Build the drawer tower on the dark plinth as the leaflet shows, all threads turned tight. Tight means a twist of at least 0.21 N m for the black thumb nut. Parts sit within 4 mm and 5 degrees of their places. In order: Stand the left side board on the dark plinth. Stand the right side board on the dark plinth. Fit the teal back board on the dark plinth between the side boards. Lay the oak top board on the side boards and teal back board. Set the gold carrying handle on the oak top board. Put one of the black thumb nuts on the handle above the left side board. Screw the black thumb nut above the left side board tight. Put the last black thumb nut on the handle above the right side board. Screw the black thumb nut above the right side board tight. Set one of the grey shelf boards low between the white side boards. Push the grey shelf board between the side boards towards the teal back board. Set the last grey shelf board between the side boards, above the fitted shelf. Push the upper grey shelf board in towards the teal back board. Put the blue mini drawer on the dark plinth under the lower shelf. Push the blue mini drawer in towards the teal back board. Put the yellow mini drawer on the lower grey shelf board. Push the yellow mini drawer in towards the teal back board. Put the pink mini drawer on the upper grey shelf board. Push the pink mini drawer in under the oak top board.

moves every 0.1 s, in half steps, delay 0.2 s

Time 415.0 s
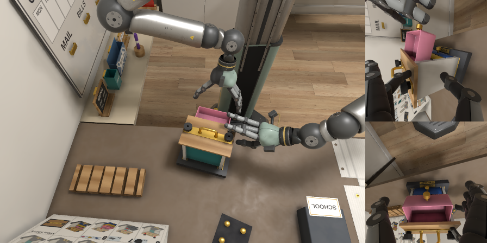C559 R527680381487593467595502469126t500414638i523584641m500584641r477584641e450597395 L540680343416549525546587486059t500539645i523401632m500463647r477397629e657603358

R471518519502516501500
R471518514500516500500
R472518511500516500500
R471518512500516500500 Lm500514498
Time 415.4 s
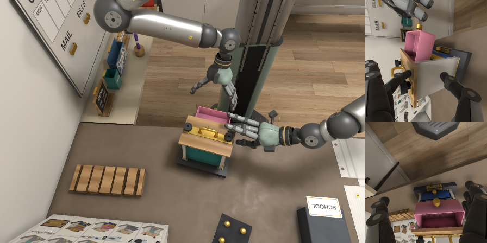C559 R521683385484594469591502458126t500414638i523584641m500584641r477584641e448595395 L540680343416549525546587486059t500539645i523401632m500463646r477397629e657603358

R471516512500516500500
R479512505500514500500
R485506494501508498500
R490498481 Lm500514498
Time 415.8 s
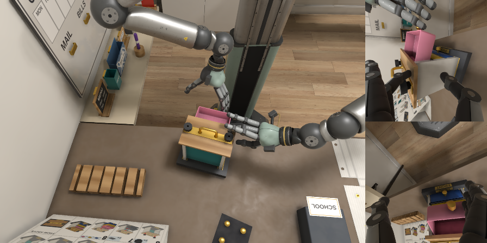C559 R515687386481594471585502448126t500414638i523584641m500584641r477584641e446594399 L540681343416549525546587486059t500539645i523401632m500462646r477397629e657603358

R491496475500502500500
R491494468
R491494468
R491494468 Lm500513499
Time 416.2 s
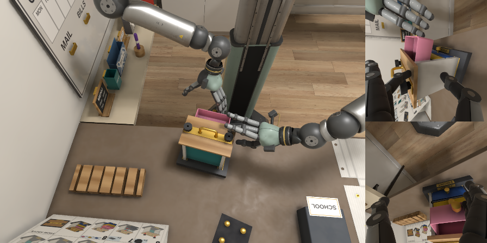C559 R513687382481594472584502446126t500414638i523584641m500584641r477584641e444596413 L540680343416549525546587486059t500539645i523401632m500462646r477397629e657603358

R490494470
R489494468
R489494463
R490494470
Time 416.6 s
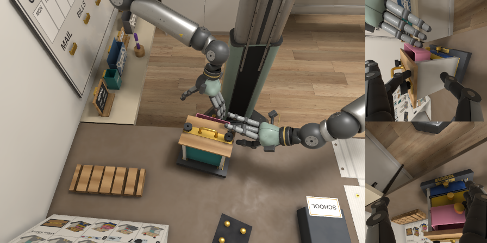C559 R510685374480594472584502446126t500414638i523584641m500584641r477584641e451606437 L540681343416549525546587486059t500539645i523401632m500462646r477397629e657603358

R494496478 L504508501
R494498487
hold
hold
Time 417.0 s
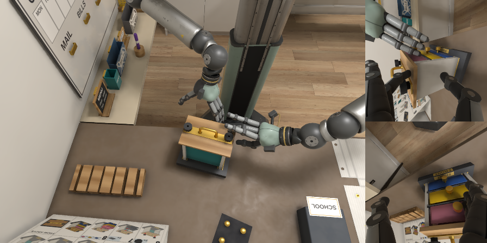C559 R509685370480594472585502447126t500414638i523584641m500584641r477584641e458611446 L540681343416549525546587486060t500539645i523401632m500462647r477397629e657603358

hold
hold
hold
hold
R506498513 Lt500503500m500512499
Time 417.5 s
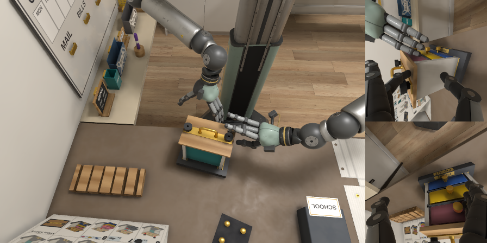C559 R508685370480594472585502447126t500414638i523584641m500584641r477584641e458611446 L540681343416549525546587486060t500539645i523401632m500462647r477397629e657603358

R510498530 L504506501t500506500m500508499
R505496541 L508492501t500509500m500503500
R501494548 L513478499t500511500m500498500
R494494547e455442422 L523472501t500512500m500491501
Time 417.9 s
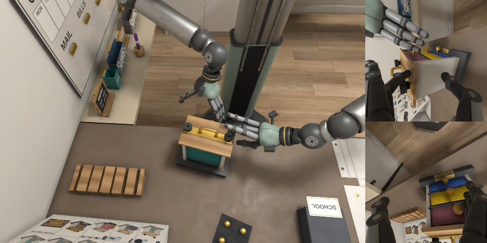C559 R509685374480594472584502446126t500414638i523584641m500584641r477584641e449604435 L541680343417549525547587486064t500544645i523401632m500462647r477397629e658603358

R488494541e469450443 L533474504t500512500m500482501
R488492536e478458459 L539480505t500510500m500483500
R488492536e482458454 L539482505
R488494532e488464448 L540484507
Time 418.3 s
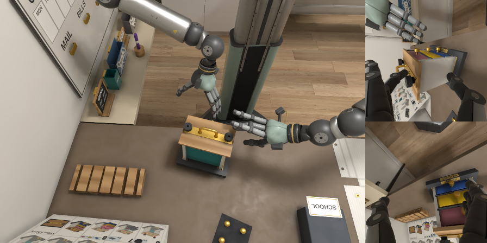C559 R506684382480594471584501446126t500414638i523584641m500584641r477584641e441592420 L547675343417550525548587486091t500557645i523401632m500447648r477397629e665599358

R489496528e495474447 L545486507
R492496527e503482443 L546488508
R491494522e505488455 L546488508
Re502494479 L548488508
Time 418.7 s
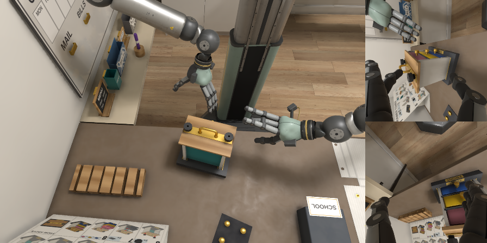C559 R503683386481594472584501446126t500414638i523584641m500584641r477584641e439586411 L555673344417550525548587486098t500559645i523401632m500443647r477397629e671597359

R501498509501500503500 L538490506
L518494503
hold
R500500504
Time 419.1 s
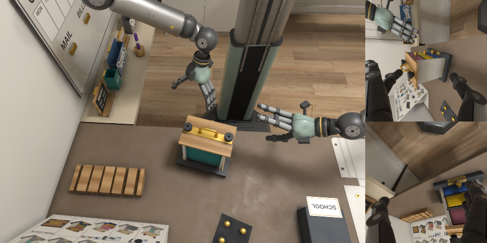C559 R503682388480594472584502446126t500414638i523584641m500584641r477584641e439584405 L563670345417550525548587486099t500560645i523401632m500443647r477397629e680594362

L501498503
hold
hold
hold
hold
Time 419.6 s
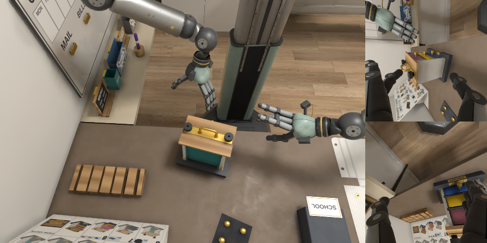C559 R502682388480594472584502446126t500414638i523584641m500584641r477584641e439584405 L563670345417550525548587486099t500560645i523401632m500443647r477397629e680594362

R484498519e499494497
R463498535e492484510
R452498541e482474536
R450500545e476468555
R456498541e477464553
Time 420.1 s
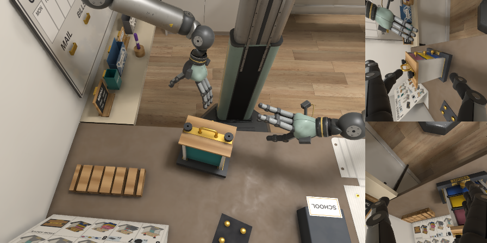C559 R498682391480594472584502446126t500414638i523584641m500584641r477584641e439582406 L563670344417550525548587486099t500560645i523401632m500443647r477397629e680594362

R466498532e483468543
R483498517e491480522
Re496492505
hold
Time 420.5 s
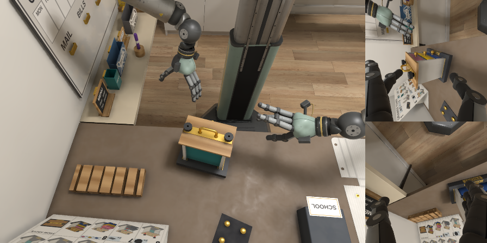C559 R488682399480594472584502446126t500414638i523584641m500584641r477584641e434575417 L563670345417550525548587486099t500560645i523401632m500443647r477397629e679594362

hold
hold
hold
hold
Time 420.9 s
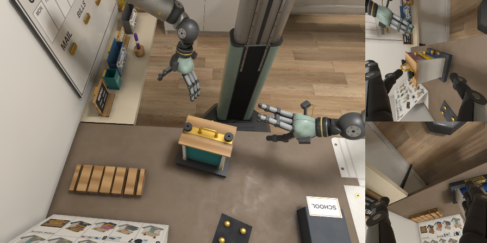C559 R487682399480594472584502446126t500414638i523584641m500584641r477584641e434575417 L563670345417550525548587486099t500560645i523401632m500443647r477397629e679594362

hold
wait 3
R503498503
hold
R503498503
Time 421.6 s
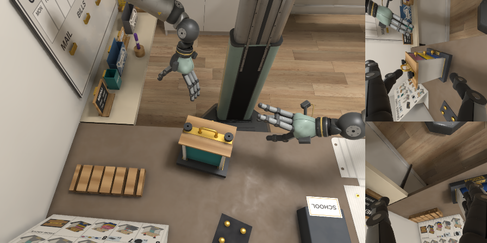C559 R487682399480594472584502446126t500414638i523584641m500584641r477584641e434575417 L563670345417550525548587486099t500560645i523401632m500443647r477397629e679594362

hold
hold
hold
hold
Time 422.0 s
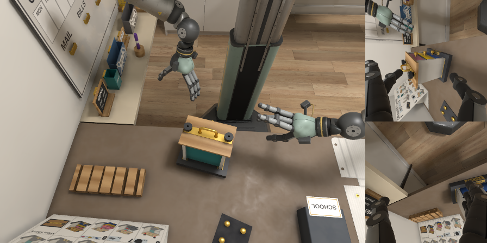C559 R488682399480594472584502446126t500414638i523584641m500584641r477584641e434575417 L563670345417550525548587486099t500560645i523401632m500443647r477397629e679594362

hold
hold
hold
hold
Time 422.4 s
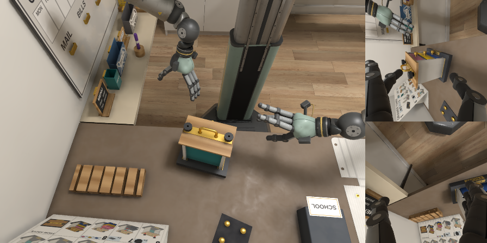C559 R488682399480594472584502446126t500414638i523584641m500584641r477584641e434575417 L563670345417550525548587486099t500560645i523401632m500443647r477397629e679594362

hold
hold
hold
hold
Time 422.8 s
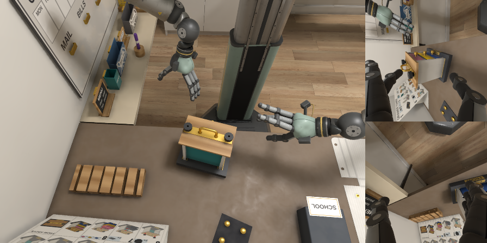C559 R488682399480594472584502446126t500414638i523584641m500584641r477584641e434575417 L563670345417550525548587486099t500560645i523401632m500443647r477397629e679594362

done
